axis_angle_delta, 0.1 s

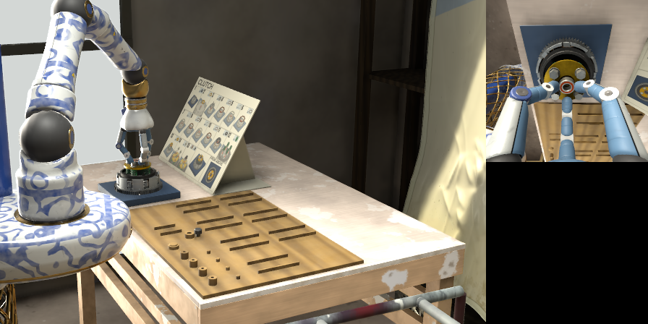R 281 457 108, 1 0 -100, 98 -22 2, 24, tips 0 -22 146, 18 11 147, -15 9 145. Base. Camera 144 -1590 708, 20 94 -29, 98 -21 1

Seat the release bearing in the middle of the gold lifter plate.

position: 0.0 0.0 0.0; gripper: 0.9; thumb: 0.0 0.2 -0.1; index: -0.1 -0.3 -0.1; middle: 0.0 0.0 0.1
base: 0.0 0.0 0.0
